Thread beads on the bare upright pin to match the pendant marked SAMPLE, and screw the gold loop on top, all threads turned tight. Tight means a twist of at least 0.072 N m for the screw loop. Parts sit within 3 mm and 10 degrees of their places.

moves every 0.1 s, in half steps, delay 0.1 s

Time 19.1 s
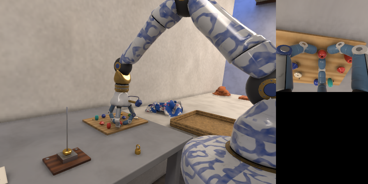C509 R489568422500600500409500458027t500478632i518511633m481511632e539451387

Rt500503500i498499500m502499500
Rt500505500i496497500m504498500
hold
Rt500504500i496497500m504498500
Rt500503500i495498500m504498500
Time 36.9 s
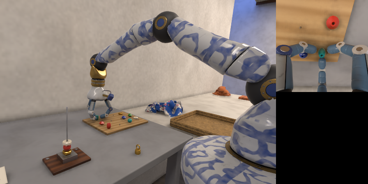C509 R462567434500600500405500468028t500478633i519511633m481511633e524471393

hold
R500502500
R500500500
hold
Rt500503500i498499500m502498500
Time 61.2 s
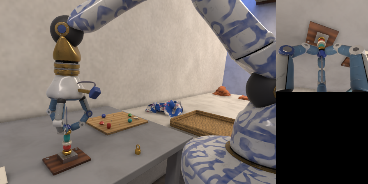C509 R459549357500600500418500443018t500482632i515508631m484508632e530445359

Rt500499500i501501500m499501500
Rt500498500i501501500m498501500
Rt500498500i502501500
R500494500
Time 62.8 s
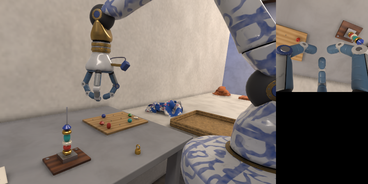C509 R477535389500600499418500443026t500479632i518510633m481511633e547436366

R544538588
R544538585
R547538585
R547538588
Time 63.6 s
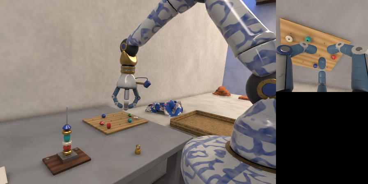C509 R496552426500600499418499443026t500479632i518510633m481511633e548443384

R522544544503500500500
R511538520
R502522503
hold
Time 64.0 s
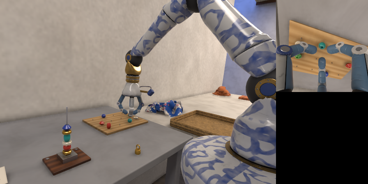C509 R500560432500600500418500443026t500479632i518510633m481511633e547446389

hold
hold
R500516500
R500530500
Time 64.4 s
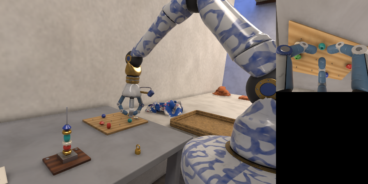C509 R500562432500600500418500443026t500479632i518510633m481511633e547447390

R500534500
R500528500
R500520500
R500510500
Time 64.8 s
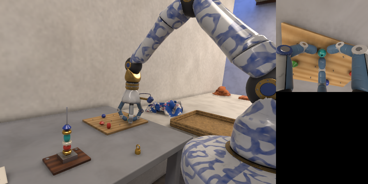C509 R500568432500600500418500443026t500479632i518510633m481511633e545450392

R500504500
hold
hold
Rt500505500i496498500m504497500
hold
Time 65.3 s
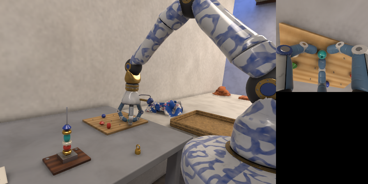C509 R500568432500600500418500443025t500480632i518510632m482510633e544450392

Ri496498500m504497500
Rt500504500i496498500m505498500
Ri498499500m505498500
Rt500500499i498499498m503499498
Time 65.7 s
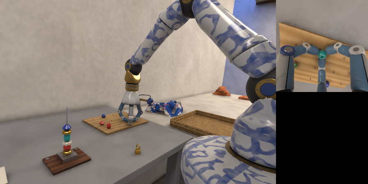C509 R499568432500600500418500443016t500484633i515508633m486508633e545450392

Rt500501498i495497496m505497496
Rt500503496i492496494m507496494
R500490500i493497496m506497496
R500474500
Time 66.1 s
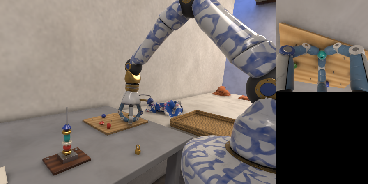C509 R500567432500600500418500443015t500484631i514507631m487507632e545450392

R498450494t500503499
R493424485
R481420464
R467434436
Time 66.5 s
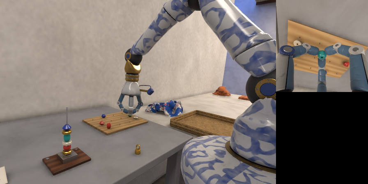C509 R496552427500600501418500443015t500484631i514507631m487507632e549443385

R455450418
R451458409
R452460408
R452460408
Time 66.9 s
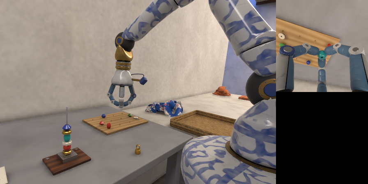C509 R486542407500600501418500443015t500484631i514507631m487507632e548438375

R452460408
R452460408497500500500
R452460408
R451460409
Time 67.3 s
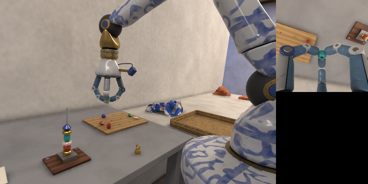C509 R477535389500600500418500443015t500484631i514507631m487507632e547436367

R451464406
R451470406
R452478408
R455488411
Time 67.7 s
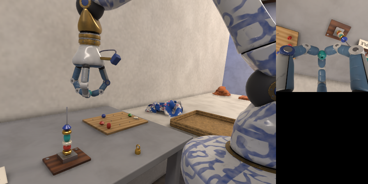C509 R466528369500600500418501443015t500484631i514507631m487507632e542437361

R462500426
R473510450
R486510476
R495504491
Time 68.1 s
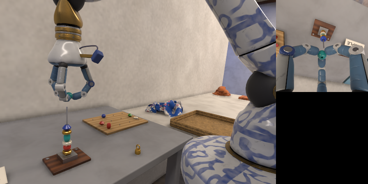C509 R459529357500600500418501443015t500484631i514507631m487507632e537440358

hold
hold
hold
R500510503
R500520503
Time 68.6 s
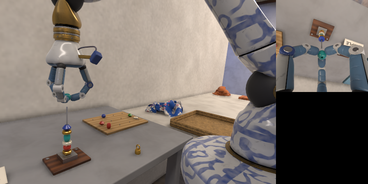C509 R459529357500600500418500443015t500484631i514507631m487507632e536440358

R501520502
R500518500i494497497m505496496
R500530500
R500546500e486510496
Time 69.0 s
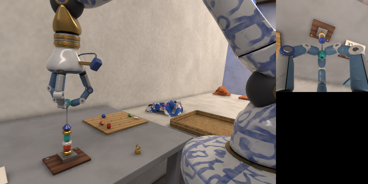C509 R459535357500600500418500443015t500484631i514507631m486506631e535442358

R500552500
R500546500
R501528502
hold
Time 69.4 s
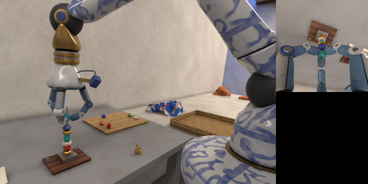C509 R459545357500600500418500443015t500484632i513507632m486506631e532444358

hold
hold
Ri496498498m504498498
R500500500t500501499i499499499m502499499
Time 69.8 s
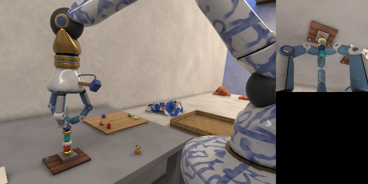C509 R459545357500600500418500443015t500484632i514507632m486506632e532444358

Rt500499500i501500500m499500500
Rt500498500i501501500m499500500
Rt500498500i501501500m498501500
R500494500t500498500i502501500
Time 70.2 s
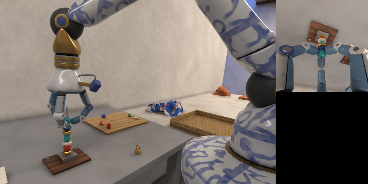C509 R459545357500600500418500443019t500482632i515508632m484507632e532444358

R500472500t500496500i504503500m496503500
R501448502i504503500m496503500
R507428512t500497500m497503500
R515422529500502500500t500498501
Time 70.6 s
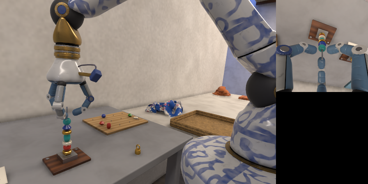C509 R459535358500600500418500443027t500478632i519511632m481510632e536441358

R532448556499510498500
R542482579499518498500m500501501
R546506591500522500500
R546516591502524499500
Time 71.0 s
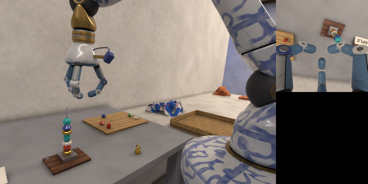C509 R468529374499600500412499453030t500477633i519511632m480511633e544437361

R548524590502524499500
R545528589500524500500
R545530589500524500500
R545530589502524499500
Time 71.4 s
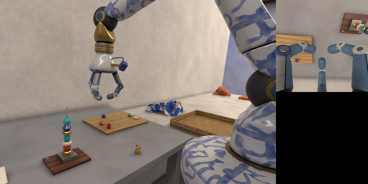C509 R479536396500600500404499472030t500477633i519511632m480511633e547436367

R546530586502524499500
R546530586500524500500
R545530589500524500500
R545532589502524499500
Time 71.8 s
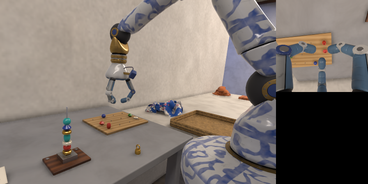C509 R488542412500600499401500488030t500477633i519511632m480511633e548438374

R547532588502524499500
R546530586500524500500
R547530588501524502500
R546532586501524502500
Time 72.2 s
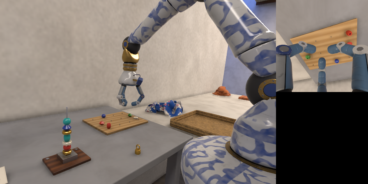C509 R500550434500600499400500509030t500477633i519511632m480511633e548442383

R542536579502524499500
R533540568502522499500
R522542544501516502500
R511538520501508502500
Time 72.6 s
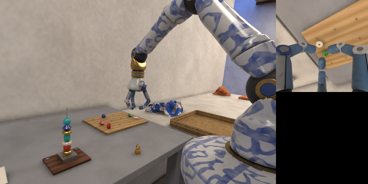C509 R506558446500600499403500523030t500477633i519511632m480511633e547449392

R504522505
hold
hold
hold
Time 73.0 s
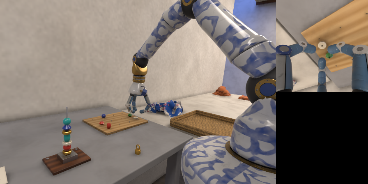C509 R507560447500600500403500523030t500477633i519511632m480511633e546450393

R499516498
R499532498
R499536498
R500532500
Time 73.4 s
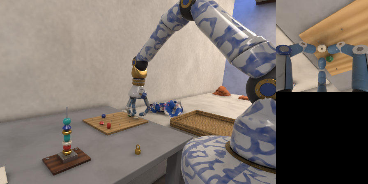C509 R506566446500600500403500523030t500477633i519511632m480511633e545452395

R500522500
R500512500
hold
Rm499500500
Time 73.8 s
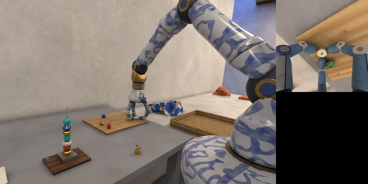C509 R507569446500600500403500523029t500477632i519511632m480511632e544453396

hold
hold
Rt500505500i496498500m504498500
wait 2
Rt500503501i496498501m504498501
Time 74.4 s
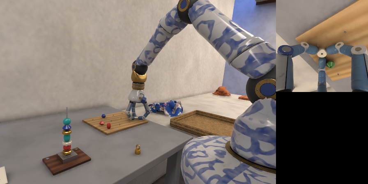C509 R506569446500600500403500523021t500482632i516509632m484509632e544453396

Rt500498501i501500501
R500504500t500498500i499500500m500499500
Rt500502498i495497497m504497497
Rt500507496i490495494m508495494
Rt500509495i488494492m511494492
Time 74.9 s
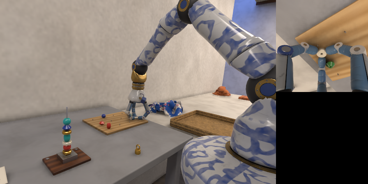C509 R506569446500600500403500523018t500482631i514508631m486508631e544454396

hold
R500494500t500507497m510495494
R500478500i491494494
R499454496500496500500
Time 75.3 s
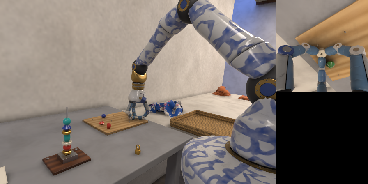C509 R506567446500600500403500523017t500483631i514508631m486508631e545453395

R497430490500488500500t500507496
R488426472500482500500
R471438444500480500500
R459452423499478498500e496468447
